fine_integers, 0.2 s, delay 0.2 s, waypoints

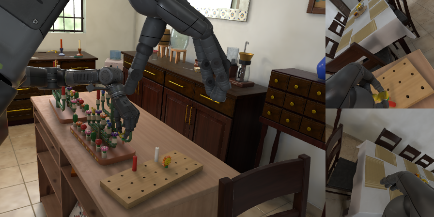R 439 -320 534, 0 0 -100, 100 0 0, 96, tips 15 -12 123, 21 106 124, 4 106 125, -13 107 122, -28 104 102. L 411 268 185, 0 0 -100, -58 81 0, 7, tips 15 -30 124, 16 -59 125, 7 -44 67, -10 -40 60, -21 -40 54. Base. Camera 352 -688 637, 19 92 -34, 98 -17 8
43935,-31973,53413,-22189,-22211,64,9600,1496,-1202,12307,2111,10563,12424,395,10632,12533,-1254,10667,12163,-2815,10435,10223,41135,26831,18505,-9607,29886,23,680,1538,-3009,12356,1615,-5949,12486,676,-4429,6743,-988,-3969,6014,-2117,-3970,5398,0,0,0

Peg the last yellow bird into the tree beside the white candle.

43993,-32013,53389,-22200,-22202,1,9600,1492,-1201,12307,2113,10562,12425,393,10631,12533,-1256,10666,12164,-2816,10434,10224,41242,28206,21555,-12249,28946,-25,0,1639,-3881,12125,1755,-4983,12177,673,-4424,6576,-994,-4028,5836,-2109,-4054,5239,-25,42,3
